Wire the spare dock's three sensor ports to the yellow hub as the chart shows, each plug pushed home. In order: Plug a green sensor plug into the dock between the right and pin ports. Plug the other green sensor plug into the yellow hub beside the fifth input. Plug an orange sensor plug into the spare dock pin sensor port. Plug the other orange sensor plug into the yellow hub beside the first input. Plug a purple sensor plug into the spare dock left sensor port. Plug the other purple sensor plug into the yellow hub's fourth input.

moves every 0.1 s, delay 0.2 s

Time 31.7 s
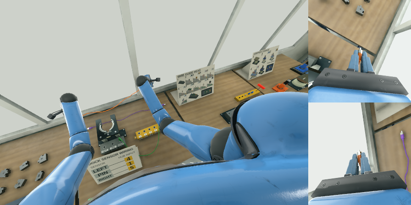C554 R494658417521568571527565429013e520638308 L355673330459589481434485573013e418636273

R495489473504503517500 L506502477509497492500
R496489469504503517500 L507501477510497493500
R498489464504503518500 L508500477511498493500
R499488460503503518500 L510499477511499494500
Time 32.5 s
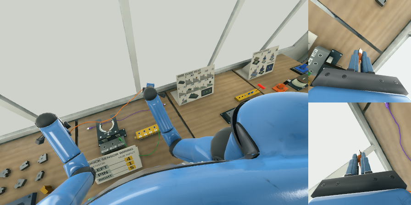C554 R492648388493563578485576437013e532650286 L362674312479597508426479564013e422647253

R509493455497503518500 L526488491512504495500
R509496458496503517500 L529487495512505494500
R506502462495504517500 L533487500511507493500
R502509466493504517500 L536490503511508492500
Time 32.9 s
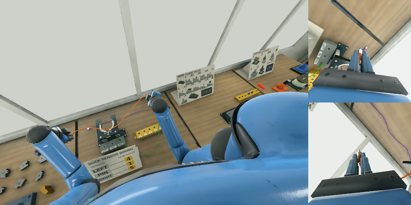C554 R495644368479560577462568437013e542654270 L372669306487595527427472562013e428651242

R496518470491503515500 L539496506509509490500
R489526473489501514500 L540503508508509488500
R481534475488500513500 L540511507506508487500
R476539476487498511500 L538518506504506487500
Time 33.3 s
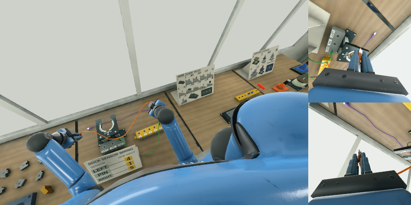C554 R494649353468562571444548433013e551654256 L388666308503591541431472567013e434653236

R474542477487497509500 L534524504502504487500
R474543478487497507500 L531527502501502487500
R475543478487497506500 L529529500501501488500
R476543478488496505500 L526530499500501489500
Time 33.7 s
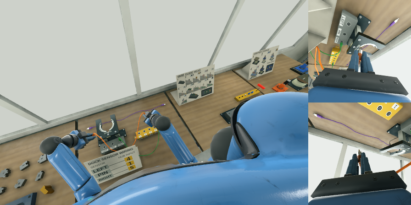C554 R483669342455570556440523424013e557653249 L406676310527585545432484571013e442654229

R479543478490497504500 L524531498499500490500
R483542480491498503500 L522532497499499491500
R487538483492498502500 L517531496499499493500
R491533487494498502500 L512528496499499495500
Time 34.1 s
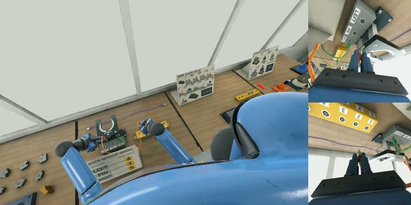C554 R473689332449575542442506419013e558653250 L417690309540580544430495571013e446654224

R495526492 L507523497499499497500
R498519496499499500500 L504517498
R500511498499500500500 L502510499
L501503499500500500500
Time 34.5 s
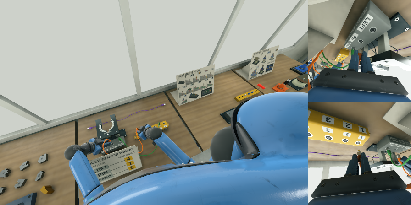C554 R471700328447576537443500418013e559653250 L421700308543579544429500570013e448654222

hold
hold
R500501500501500499500 L499502500500500499500
R500503501 L499505500
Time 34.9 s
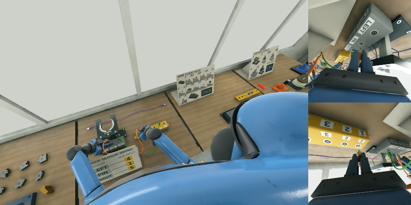C554 R471702328447576537443500418013e559653250 L421702308543579544429500570013e448654222

R500505501501500499500 L499506500
R500506500 L499506500
R500507500 L500507500
R501507500 L500507500
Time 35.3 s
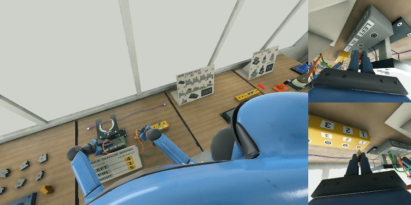C554 R471703328448577538443502418013e559653250 L421704308544578544429501570013e448654222

R501508500 L500508500
R500509500 L500509500
R500512500 L500512500
R500515500 L500514500
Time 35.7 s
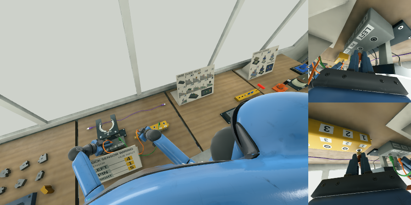C554 R471706329447576538443502418013e558653251 L421707308545578544429500571013e447654223

R500514500 L500513500
R501509500 L500509500
R501504500 L500504500
R501499500 L500499500
